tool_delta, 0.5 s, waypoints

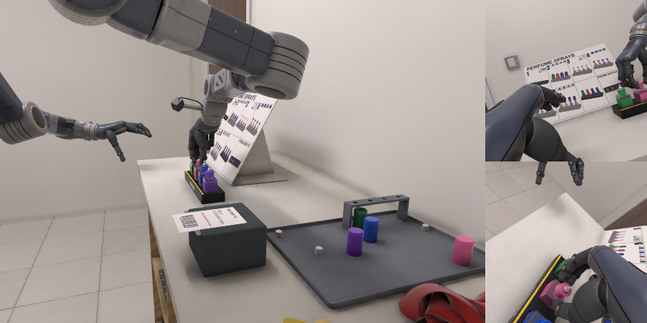R -124 229 946, 0 100 -1, -46 1 89, 27, tips 15 26 124, 24 68 125, 6 68 125, -10 40 66, -21 39 60. L -363 220 1110, 73 66 -15, -67 66 -33, 96, tips 15 12 123, 21 -106 124, 4 -106 125, -13 -107 122, -28 -104 102. Base. Camera 1149, 0 24 97, 100 -1 0

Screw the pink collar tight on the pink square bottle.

R496502500499500409499t500500500i500500500m500500500r500500499l500500500 L500500500 B501500501
